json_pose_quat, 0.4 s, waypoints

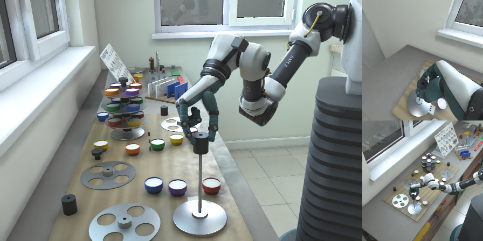R 590 -365 227, 38 33 -87, 67 -75 0, 15, tips 15 26 124, 15 65 125, 6 45 64, -10 43 56, -22 42 51. Base. Camera 1164 -142 504, -84 -40 -36, -42 91 -1
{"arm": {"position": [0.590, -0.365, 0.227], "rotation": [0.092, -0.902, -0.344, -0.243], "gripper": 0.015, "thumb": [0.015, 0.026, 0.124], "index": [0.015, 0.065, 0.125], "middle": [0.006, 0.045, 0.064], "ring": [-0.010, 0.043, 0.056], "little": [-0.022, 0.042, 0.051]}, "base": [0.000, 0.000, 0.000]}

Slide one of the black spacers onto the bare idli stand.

{"arm": {"position": [0.591, -0.366, 0.149], "gripper": 0.000, "thumb": [0.015, 0.034, 0.123], "index": [0.016, 0.058, 0.124], "middle": [0.006, 0.045, 0.063], "little": [-0.021, 0.042, 0.051]}}
